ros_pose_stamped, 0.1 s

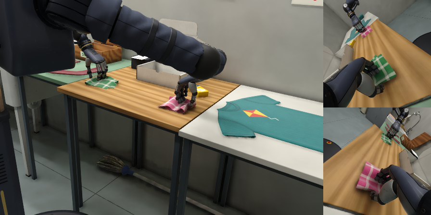R 568 -149 30, 0 0 -100, -13 99 0, 36, tips 15 21 124, 21 72 125, 4 72 125, -13 73 122, -28 75 109. L 449 345 30, 0 0 -100, -28 96 0, 36, tips 15 -21 124, 21 -72 125, 4 -73 125, -12 -73 121, -28 -74 109. Base. Camera -253 -834 445, 65 65 -39, 72 -69 6
right_pose: {position: {x: 0.5684, y: -0.1495, z: 0.0301}, orientation: {x: -0.065, y: 0.998, z: 0.000, w: 0.002}}
right_gripper: {position: 0.0360}
right_thumb: {thumb_x: 0.0153, thumb_y: 0.0212, thumb_z: 0.1244}
right_index: {index_x: 0.0212, index_y: 0.0723, index_z: 0.1250}
right_middle: {middle_x: 0.0042, middle_y: 0.0722, middle_z: 0.1250}
right_ring: {ring_x: -0.0126, ring_y: 0.0730, ring_z: 0.1219}
right_little: {little_x: -0.0279, little_y: 0.0752, little_z: 0.1088}
left_pose: {position: {x: 0.4493, y: 0.3450, z: 0.0296}, orientation: {x: 0.140, y: -0.990, z: 0.000, w: 0.000}}
left_gripper: {position: 0.0362}
left_thumb: {thumb_x: 0.0151, thumb_y: -0.0213, thumb_z: 0.1241}
left_index: {index_x: 0.0209, index_y: -0.0724, index_z: 0.1250}
left_middle: {middle_x: 0.0038, middle_y: -0.0725, middle_z: 0.1249}
left_ring: {ring_x: -0.0122, ring_y: -0.0730, ring_z: 0.1214}
left_little: {little_x: -0.0278, little_y: -0.0744, little_z: 0.1090}
base: {forward: 0.0000, left: 0.0000, turn_left: 0.000}

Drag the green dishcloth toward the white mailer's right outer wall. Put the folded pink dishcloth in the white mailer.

right_pose: {position: {x: 0.5677, y: -0.1498, z: 0.0509}, orientation: {x: -0.065, y: 0.998, z: 0.001, w: 0.002}}
right_gripper: {position: 0.0357}
right_thumb: {thumb_x: 0.0153, thumb_y: 0.0208, thumb_z: 0.1246}
right_index: {index_x: 0.0211, index_y: 0.0726, index_z: 0.1249}
right_middle: {middle_x: 0.0038, middle_y: 0.0729, middle_z: 0.1250}
right_ring: {ring_x: -0.0131, ring_y: 0.0733, ring_z: 0.1223}
right_little: {little_x: -0.0278, little_y: 0.0753, little_z: 0.1088}
left_pose: {position: {x: 0.4494, y: 0.3450, z: 0.0504}, orientation: {x: 0.140, y: -0.990, z: -0.001, w: 0.000}}
left_thumb: {thumb_x: 0.0151, thumb_y: -0.0207, thumb_z: 0.1240}
left_middle: {middle_x: 0.0038, middle_y: -0.0726, middle_z: 0.1250}
left_ring: {ring_x: -0.0122, ring_y: -0.0732, ring_z: 0.1215}
left_little: {little_x: -0.0277, little_y: -0.0744, little_z: 0.1089}
